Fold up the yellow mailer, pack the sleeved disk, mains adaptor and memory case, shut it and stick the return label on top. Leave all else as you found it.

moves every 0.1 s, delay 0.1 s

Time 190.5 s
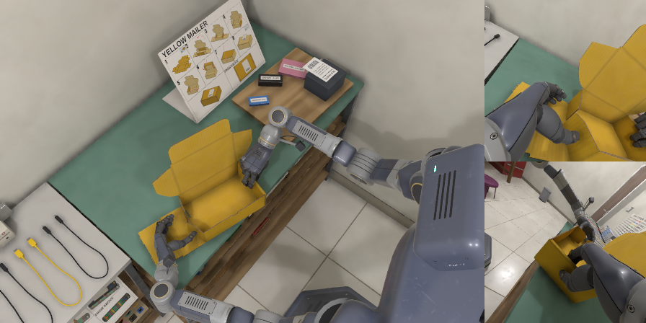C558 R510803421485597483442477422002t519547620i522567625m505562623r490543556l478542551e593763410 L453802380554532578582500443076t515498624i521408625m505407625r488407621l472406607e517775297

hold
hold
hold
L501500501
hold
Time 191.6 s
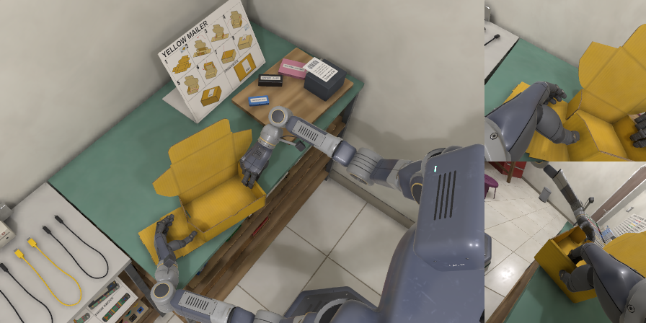C558 R510803421485597483442477422002t519547620i522567625m505562623r490543556l478542551e593763410 L453802380554533578582500443076t515498624i521408625m505407625r488407621l472406607e517775297

R504505500500497497500 L498493497
R504504500500497498500 L498493497
R503503499
hold
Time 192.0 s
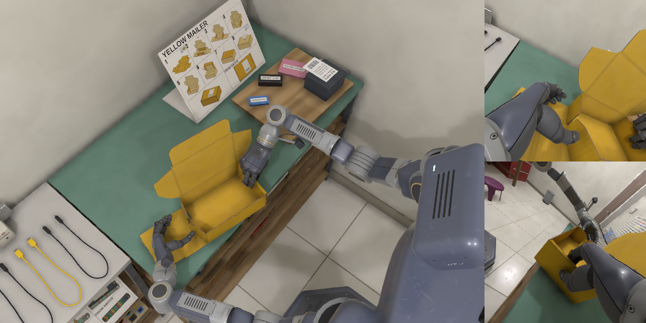C558 R510803421487598482445478420002t519547620i522567625m505562623r490543556l478542551e591761411 L452800379554533578582500443076t515498624i521408625m505407625r488407621l472406607e517775297

L501499499
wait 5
L501499499
hold
hold
hold
R502503500501495499500
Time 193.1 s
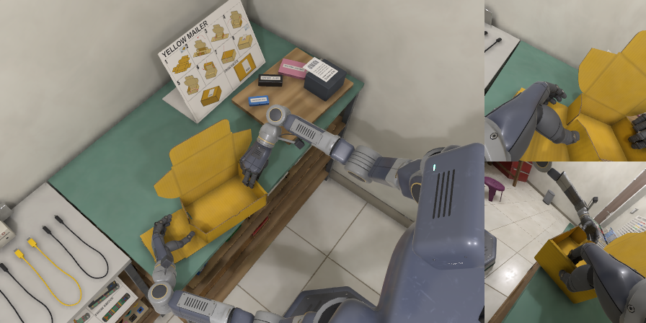C558 R510803421487598482445478420002t519547620i522567625m505562623r490543556l478542551e591761411 L452799379554533578582500443076t515498624i521408625m505407625r488407621l472406607e517775297

R502503501501490499500
R502503501500489499500
R502503501500489499500
R502503502501489499500i499476491m500488494
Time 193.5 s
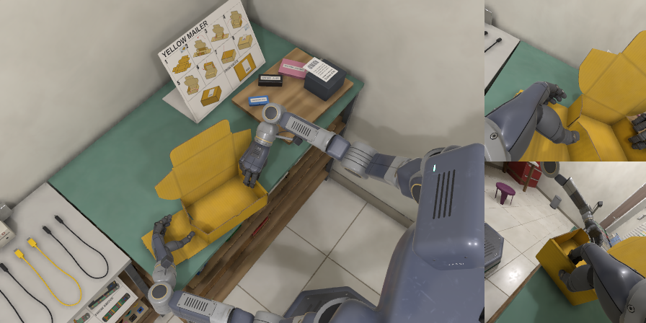C558 R510803421489598481454478414002t520547620i521567625m505561622r490543556l478542551e587758413 L452799378554533578582500443076t515498624i521408625m505407625r488407621l472406607e517775297

R501503502501490499500
R501503501500492500500
R502503500500494500500
R502503500501496499500t499529482m501490496
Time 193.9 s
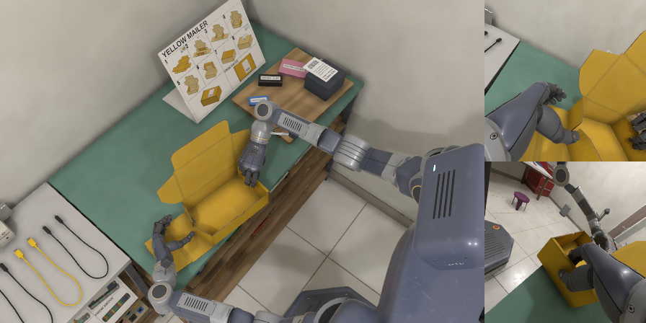C558 R510803422492598480466478409002t521547620i522567625m505559622r490543556l478542551e581752415 L452799378554533578582500443076t515498624i521408625m505407625r488407621l472406607e517775297

R503504500501497499500
R503505500
R503507500
R503509499t497528482
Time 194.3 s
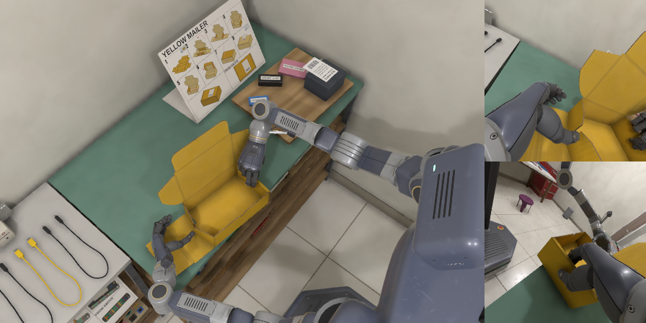C558 R510803422493598479469478407001t522547620i522567625m506560622r490543556l478542551e579750415 L452799378554533578582500443076t515498624i521408625m505407625r488407621l472406607e517775297

R503511499501499499500
hold
R503511499t499528482m499488494
hold
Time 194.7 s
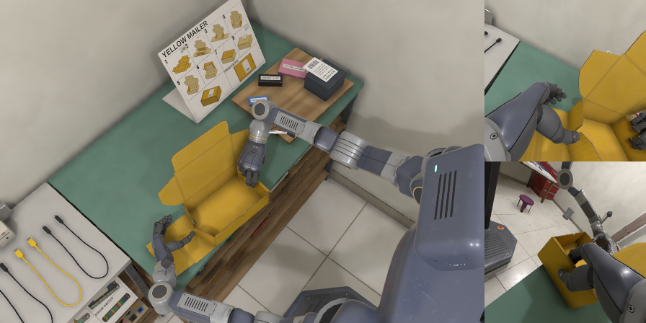C558 R510803422492598479470478407001t522548620i522568625m507560622r490543556l478542551e578749415 L452799378554533578582500443076t515498624i521408625m505407625r488407621l472406607e517775297

hold
L495503511500501500500
L490505522500502500500
L488506527500503500500
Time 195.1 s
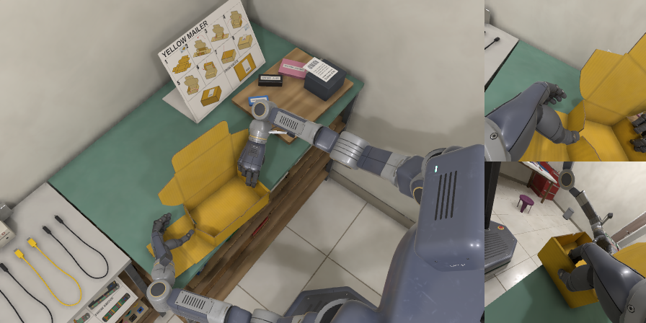C558 R510803422492598479470478407001t522548620i522567625m506560622r490543556l478542551e578749415 L450800382555533577582500442076t515498624i521408625m505407625r488407621l472406607e515774298

L489506525500503500500
L494503515
L499501504
hold
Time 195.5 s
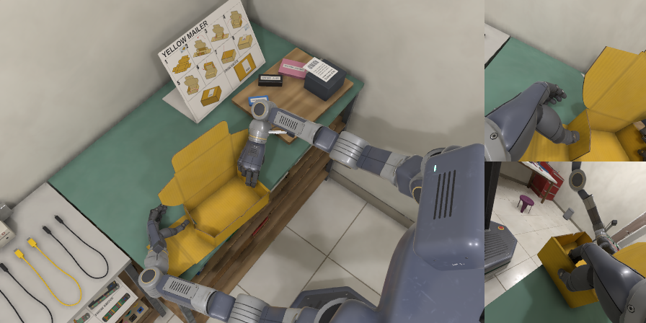C558 R510803422493597479470478407001t522548620i522568625m506560622r490543556l478542551e578749415 L447802390557532575580500439076t515498624i521408625m505407625r488407621l472406607e505766305

hold
L507500501t500495500i500504500m499505500r500505500l500504501
L513500503t500494500i500505500l500504502
L516500504t500494500i500505500m500505500r500505500l500505501
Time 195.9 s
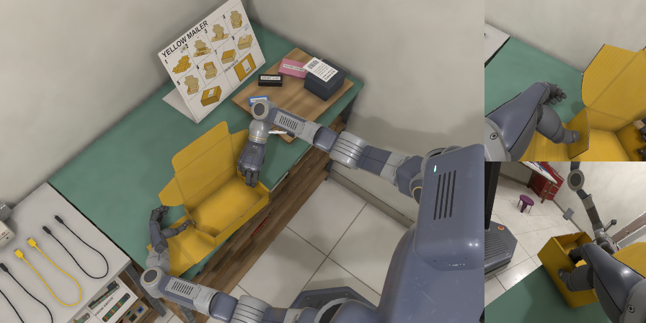C558 R510803422493598479470478407001t522548620i522567625m506560622r490543556l478542551e578749415 L449803390557532575580500440071t515496624i521410625m504410625r488410621l472408608e506767304

L515499505t500495500i500505500m500505500r500505500l500508501
L514499507t500495500i500505500m500505500r500505500
L512500509t500495500i500505500m500505500r500505500l500505500
L510500509t500496500i500505500m500505500r500505500l500504500
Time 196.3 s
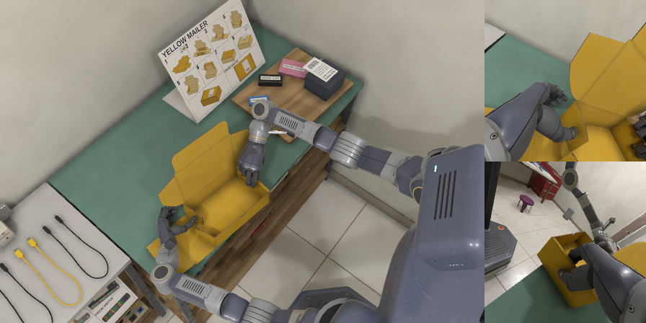C558 R510803422493598479470478407001t522548620i522567625m506560622r490543556l478542551e578749415 L455802392557533575580500440058t515489624i521416625m504416625r488416621l472417609e513771303

L509500509t500496500i500505500m500505500r500505500l500504500
L507500508t500496500i500505500m500505500r500505500l500505500
L506499508t500496500i500505500m500505500r500505500l500504500
L505499508t500496500i500505500m500504500r500505500l500504500
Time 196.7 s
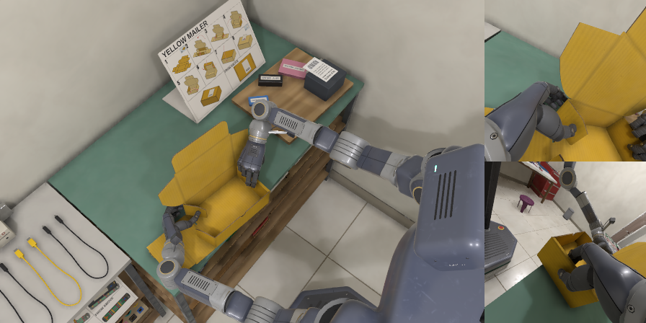C558 R510803422493598479470478407001t522548620i522567625m506560622r490543556l478542551e578749415 L458802396557532575580500440047t514484624i521423625m504422625r488422621l473422609e515772304

L504500508t501501500i501505500m500504500r500505500l500505500
L503500507i501505500m500504500r500505500l500505500
L502500506i500505500m500504500r500505500l500505500
L501500506i500505500m500504500r500505500l500505500
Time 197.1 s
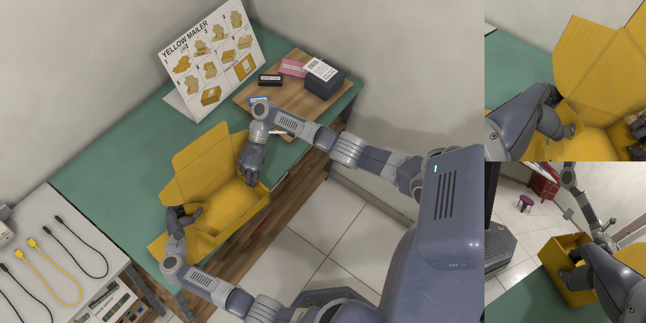C558 R510803422493598479470478407001t522548620i522567625m506560622r490543556l478542551e578749415 L460802399557532575580500439041t515484624i521429625m504428625r488429621l473428609e516772305

L501500505i500505500m500504500r500505500l500505500
L501500504i500505500m500504500r500505500l500505500
L501500503i500505500m500504500r500505500l500505500
L500500503i500505500m500504500r500505500l500505500
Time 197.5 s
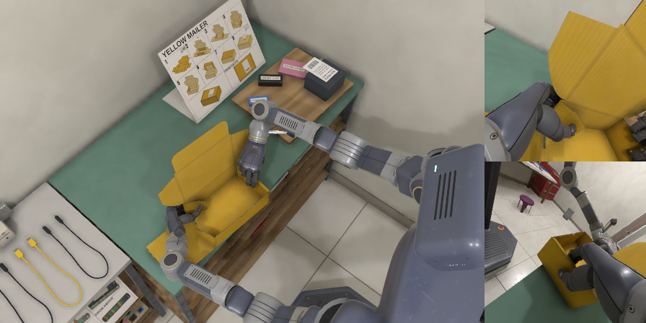C558 R510803422493598479470478407001t522548620i522567625m506560622r490543556l478542551e578749415 L460802401557532575580500440036t515485624i521435626m504433625r488435621l473434609e515771306

L500500503i500506500m500504500r500505500l500505500
Li500506500m500504500r500505500l500505500
L501500502i500506499m500504500r500505500l500505500
L502500501i500506499m500504500r500505500l500505500
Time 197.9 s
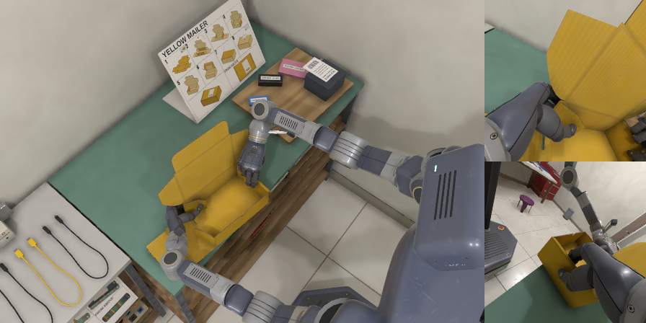C558 R510803422493598479470478407001t522548620i522568625m506560622r490543556l478542551e578749415 L460802402557532575580500440030t515485624i521442626m504438625r488441622l473441609e515771307

L502500499i500505500m500504500r500505500l500505500
L502500499m500504500r500505500l500501500
L503500499i500503500m500504500r500504500
Lm500504500r500499500
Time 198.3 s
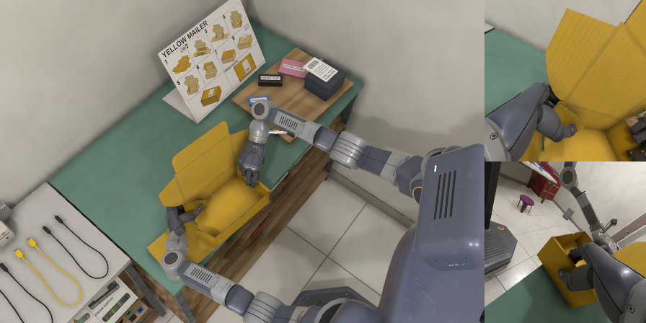C558 R510803422493598479470478407001t522548620i522567625m506560622r490543556l478542551e578749415 L460802402557532575580500440025t515485624i521447626m504443625r488446622l472444610e515771307

Li500501499m500505500r500499499
Lm500505500
Lt501488500i499504499m500500499r500502499l500501500
Lt501477497i499510497m500502498l500502499
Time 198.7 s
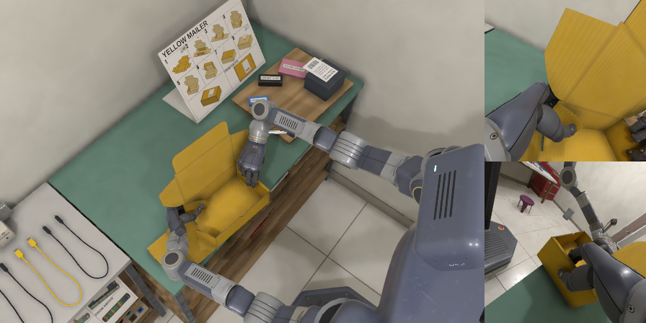C558 R510803422493598479470478407001t522548620i522567625m506560622r490543556l478542551e578749415 L460802402557532575580500440022t515485624i521448625m504447626r487445621l472444610e516771307

Lt502469493i498515494m501505497r501503499l501503499
Li498516492m501505497r501505498
Lt502478492i499520490m501509497r500502499
Li499521490
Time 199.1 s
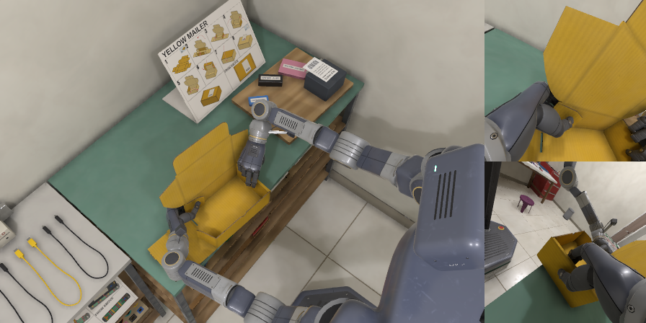C558 R510803422493598479470478407001t522548620i522567625m506560622r490543556l478542551e578749415 L461802402557532575580500440004t515469623i522451625m505449623r488448621l473446609e516771307

Ll500501500
R503511499501501499500 L501500500
R503510499501504499500 L503500497500499500500i498519490
R503509499501508499500 L505500494
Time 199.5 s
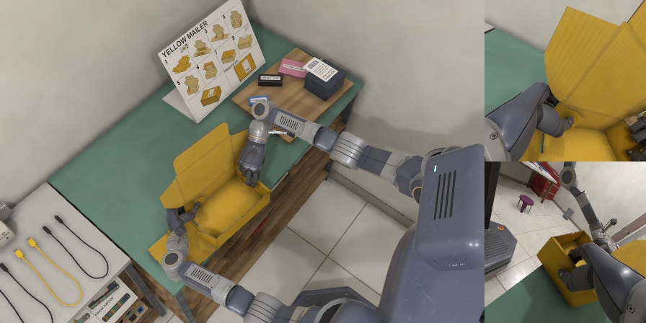C558 R510803422492597479470478407001t522548620i523567625m506560622r490543556l478542551e578749415 L460802401557532575580500440004t515470623i521452625m505451624r488448620l473446609e516771307

R502509499501510499500 L505500492500498500500
R502509499501511499500e515512498 L505500492500498500500
R501508500501511499500e515511498 L505500492500498500500e507506490
R500508500500511499500 L505501492
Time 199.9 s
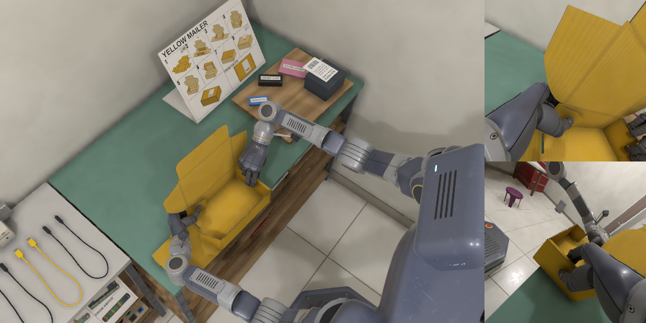C558 R510803422490598481457478412002t521547620i523566625m506561623r490544557l478542551e585754415 L462802398555533577582500442004t515470623i521452625m505451624r488448620l473446609e519774304

R500508500500512499500 L505501492500499500500
R500507500500512499500 L504500492500499500500
L503500494500499500500i498518491
hold
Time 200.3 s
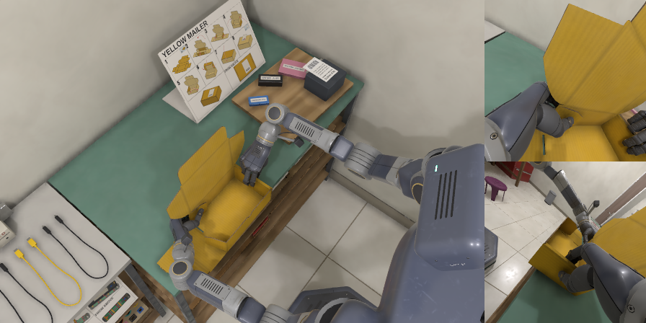C558 R510802422487598483445479419003t519545621i524563625m507562624r490544558l478542551e590759413 L463802395553533578583500444004t515470623i521453625m505451624r488449620l473447609e522776300

hold
hold
R500507499500503498500t501517492i499490497m499492497r500500499
R499506497501505497500t499500500i500499500m500499500r500500499
R499505496502505497500t500499500i500502500m500501500r500499500
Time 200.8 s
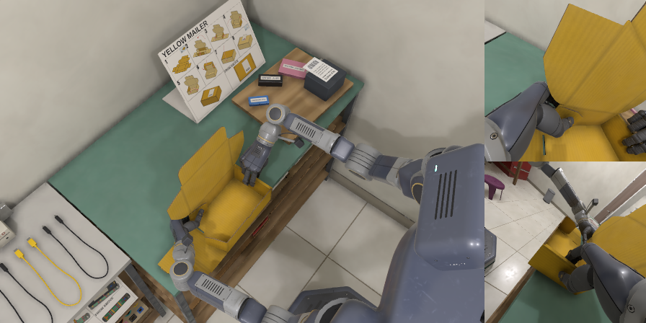C558 R510802422487598484444480420004t518544621i524563625m506563624r490544558l478542551e591760413 L463802395553533578583500444004t515470623i521452625m505451624r488449620l473447609e523777300

R500504495502504497500t500498500i499503500m500503500r500500501
R500502495502503497500t500498499i500504500m500504500r500500501 L501500500
R500501495502503497500t499488500i500508500m500508500r500500502l500499501
R500499495503502497500t498475501i500516500m500516501r500497504l501497503 Li498516492m499507496
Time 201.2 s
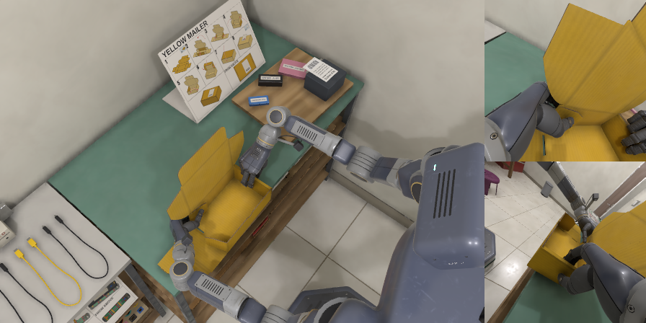C558 R509802421490599488439484422013t518539622i524567625m506566624r490544558l478542551e593762411 L463802395553533578583500444004t515471623i521453625m505452624r488449620l473447609e523777300

R501497497503501497500t498465501i500519500m500519501r500496508l500499503
R501495498503501497500t498479502i500512501m500512501r500497505l501499505
R501493499503501498500t499492501i500503500m500504500r500499503l501499504 Lt501477492m501506497
R500487498504500497500i500499500r500500501l501499504
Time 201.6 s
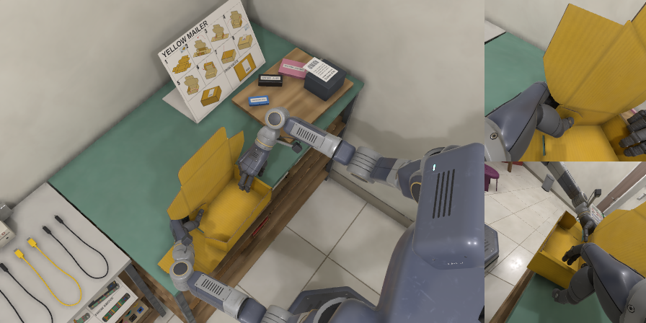C558 R509801420494600492437490423063t515507624i524586626m507585625r490540565l478540556e593762411 L463802395553533578583500444004t515471623i521453625m503452624r488449620l473447609e523777299

R499480498504500497500t500502500l500500502
R497475495504500497500l500500502
R495474492503501497500
R489481484502502498500
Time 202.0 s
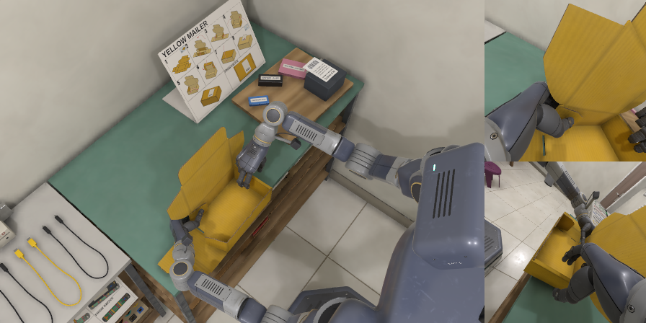C558 R509792419498600498437498423060t515509624i524584625m507584625r490540566l479539559e592760413 L463802395553533578583500444004t515471623i521453625m503452624r488449620l473447609e523777300

R483490477501502499500
R480497474501503499500
R479502474501504500500
R484512479
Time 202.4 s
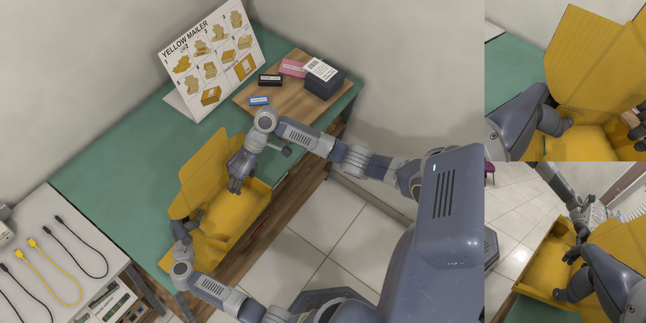C558 R501788410501600500433501426060t515510624i524584625m507584625r490540566l479539560e587759412 L463802395553533578583500444004t515471623i521453625m503452624r488449620l473447609e523777300

R491521486500502500500e497504494
R496529494e502506495
R500535498e503507493
R501536499
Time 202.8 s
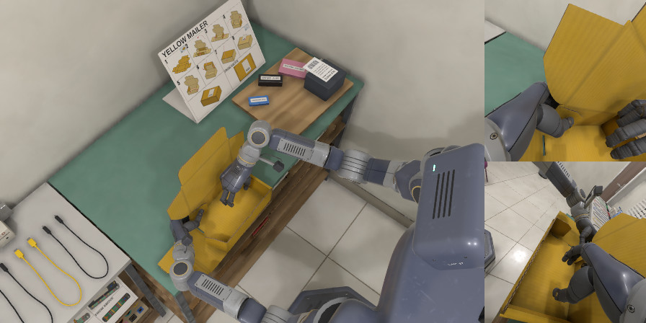C558 R497799405501600500431501427060t515510624i524584625m507584625r490540566l479539560e585760409 L463802395553533578583500444004t515471623i521453625m503452624r488449620l473447609e523777300

R501532499 Lt500477492i498515493m502507496
R501526499
R501519500
R501512500
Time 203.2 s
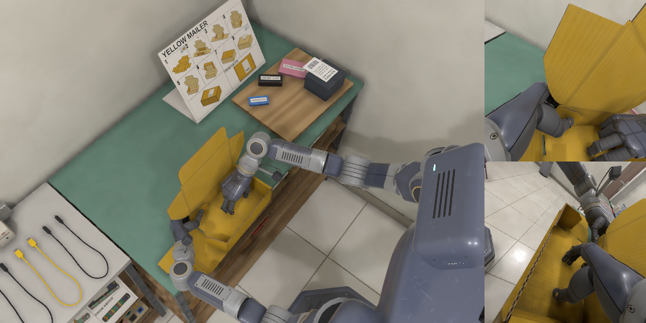C558 R497811405500600500432500427059t515509624i524583625m507584625r490540566l479539560e586763406 L463802395553533578583500444004t515471623i521453625m505452624r488449620l473447609e523777300

hold
Ri499502500 Li498516492m499508495
Rm499502501
Lt500483495i499512495m500506497
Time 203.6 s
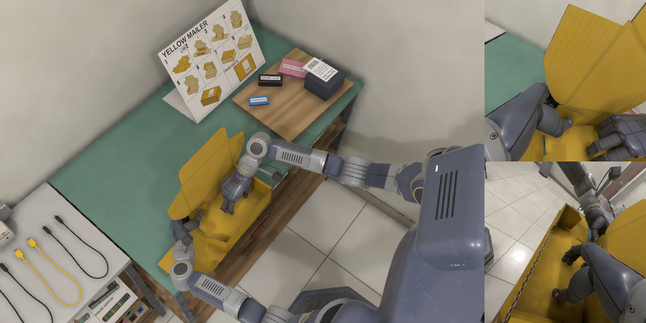C558 R496811404500600500432500427060t516509624i524583625m507583625r490540566l479539560e585763405 L463802395553533578583500444003t515471623i521453625m503452624r488449620l473447609e523776300

Rt499501501i499503501 L501500498500500500500t500494499i499504499m502502499
L501500497500499500500t500501500i500499500m503499500r500499500l500499500
Ri498503501m499503502 L501501497t500502500i501499501m502498500r500498500l500497500
Rt498501500i498504500 Lt500504499i500498500m501498499r500496500l500496500
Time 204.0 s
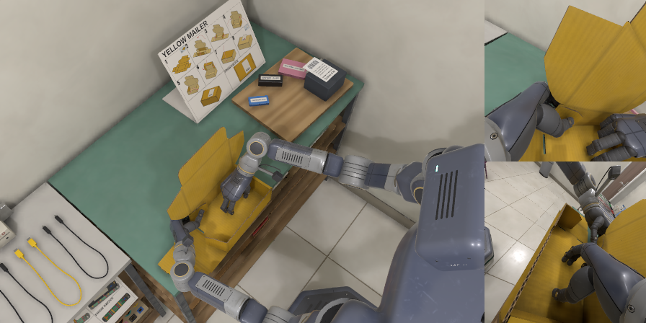C558 R496811404500600500432500427059t516509625i524583626m506584625r490540566l479539560e585763406 L463802394552533579584500445007t515471624i521451625m505449625r488448620l473446609e524777299

Rm500503501 L500500497t500504500i500497500m500497500r500496500l500495500
R502512501 L500500497t500511500i500482499m500487500r500486501l498486500
L500500496t500520500i500472497m499474499r500478501l500483501
Ri500503500 L500499496t500528499i499467497m499473499r500474501l499476501
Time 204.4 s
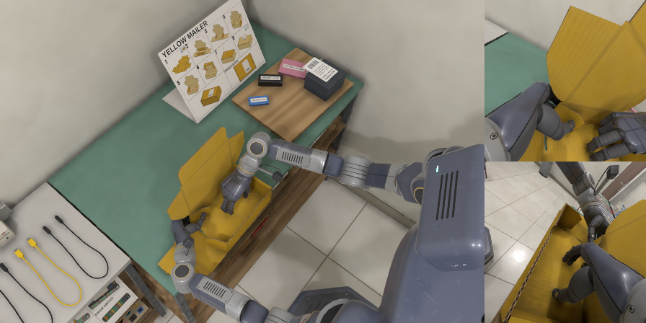C558 R496811405500600500432500427060t516509624i523584625m506584625r490540566l479539560e585763406 L464803393552533579583500445026t515480624i521438626m506439625r487437621l472435609e524777299

L500499496t500521499i500481500m499481500l500481500
Rm500504501 L500500495t500506500i500493501r500490500l501489499
Rt497501500 L500500493t500496501i500501502l501496499
L499500492
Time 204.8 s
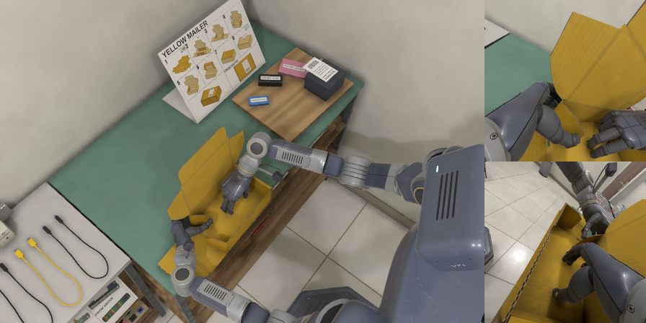C558 R496811405500600500432500427060t516509624i523585625m506584625r490540566l479539560e585763406 L464802391552533579583500445072t515502623i521413625m504415625r487415622l473413609e525778298

Rt497501500i500502500 L498500492
L497500493
L497500493
Rm499504502 L496500493
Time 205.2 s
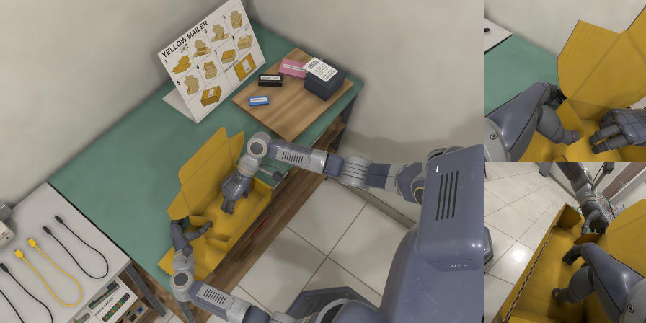C558 R496811405500600500431500427060t516509624i523585625m507584625r490540566l479539560e585763406 L463802387552533579583500445068t515498624i521415626m504415625r487414622l473412609e526778296

Rt496501500 L495501494
L495500495
L496500494t500498500
Ri501501501 L496500494t500496500
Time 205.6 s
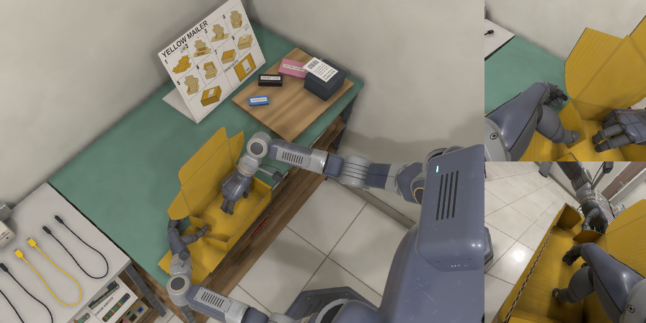C558 R496811405499600500431500427061t516509624i523585625m506584625r490540566l479539560e585763406 L461802384552532579583500445068t515498624i521415626m504415625r487414622l473412609e525778296

L496501495t500494500
Ri501501500 L496501495
Rt495502500 L496500495
L495500496
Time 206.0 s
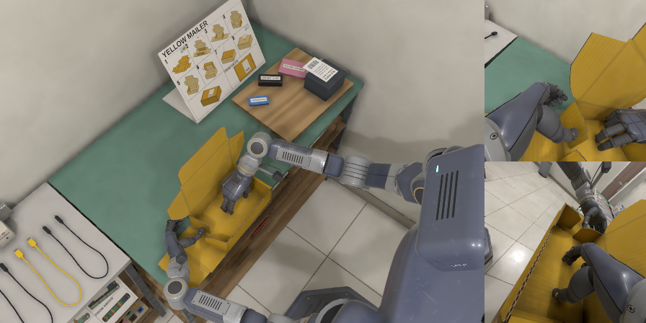C558 R496811405499600500431499427061t516509624i524585626m506584625r490540566l479539560e585763406 L460802382552533579583500445062t515492624i521415626m504415625r487414622l473412609e524778296

L495500497
Ri500499500m499505502 L496499495499500500500
L496497484496501502500
L497495473493502505500
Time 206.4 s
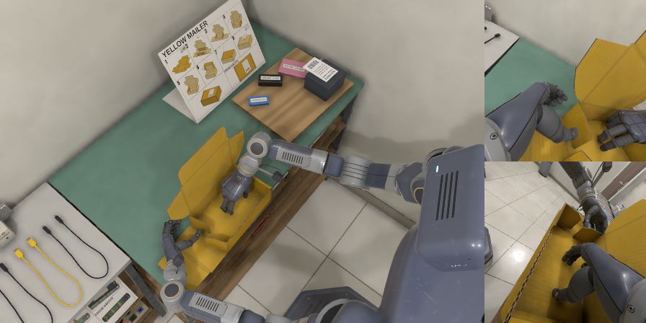C558 R496811405499600500431500427061t516509625i524585626m506584625r490540566l479539560e585763405 L458802379552534578583500445062t515492624i521415626m504415625r487414622l473412609e523777295

L502495468490503508500
Rt494502499m500506501 L510495470489504510500
L520497472488505511500
L528498474487507512500
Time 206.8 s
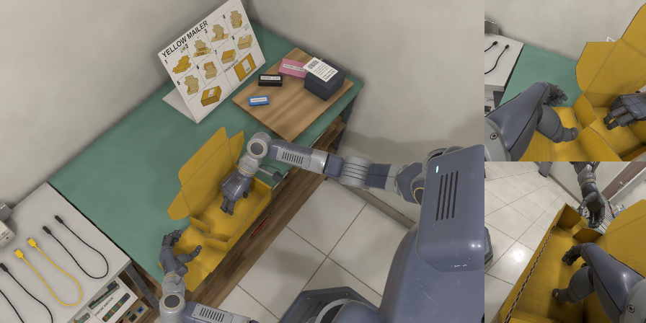C558 R496811405499600500431500427061t515509624i524585625m506584625r490540566l479539560e585763405 L460800365550552570581502441062t515492624i521415626m504415625r487414622l473412609e527779291

Rt495503500 L532499478487507513500
Ri499498500 L532500484488507512500
L529501495490505510500
L525502506493503508500
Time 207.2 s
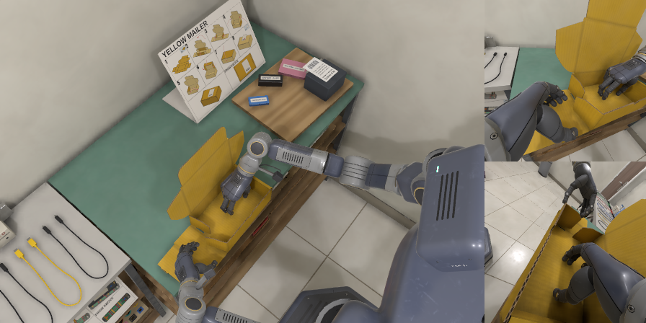C558 R496811405499600500431500427061t514509624i524586625m506584625r490540566l479539560e585763405 L473801356544572554574505433062t515492624i521415626m504415625r487414622l473412609e539782285

Ri499497500 L522503515495502505500
L520503521495501503500
Rm500506502 L519502523496500503500
Rt496502500 L517502521497500504500
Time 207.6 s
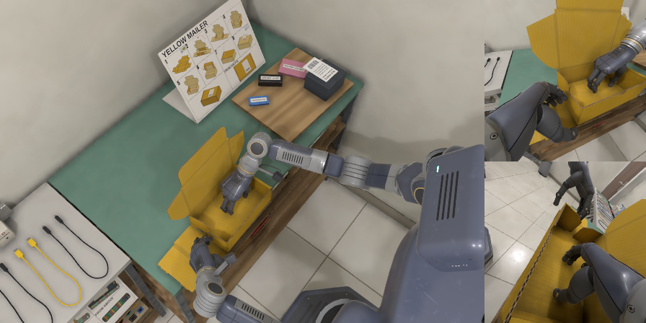C558 R496811405499600500431500427061t514509624i524585625m506584625r490540566l479539560e585763405 L483802362539580547573505431062t515492624i521415626m504415625r487414622l473412609e545783283

Rt497502500i500497500 L509502511498500502500
Ri500496500 L500501500
L495501495
L495501494500500500500
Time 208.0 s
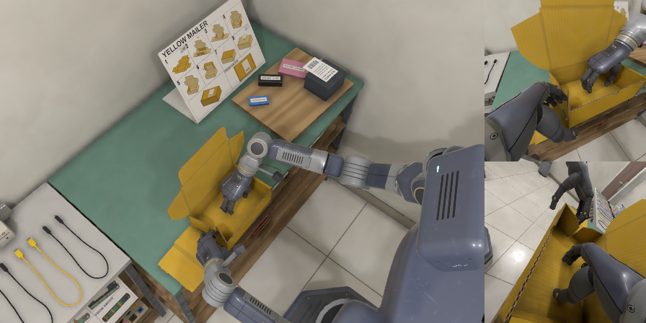C558 R496811405499600500431500427060t514509624i524584625m506584625r490540566l479539560e585763405 L486803366536582545573505431062t515492624i521415626m504415625r487414622l473412609e547783282

Rt497502501 L496500495
L496500495
L495500495
Rt497502500i499500500 L495500495
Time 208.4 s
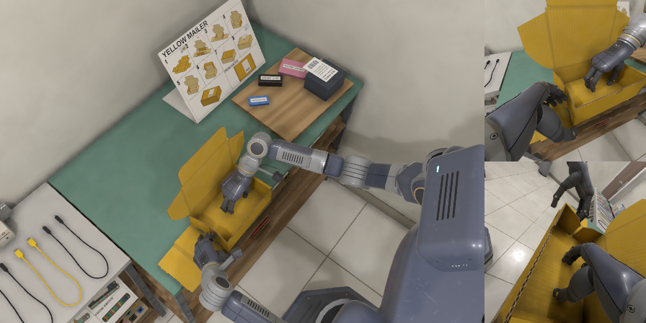C558 R496811405500600501431500427059t515510625i524582625m506584625r490540566l479539560e585763406 L484803363536582545573505431062t515492624i521415626m504415625r487414622l473412609e546783282

Ri500501500 L495500495
L495500493499500501500
L490497482496500504500
Rt497501499i500502500m499506502 L486495470494501507500
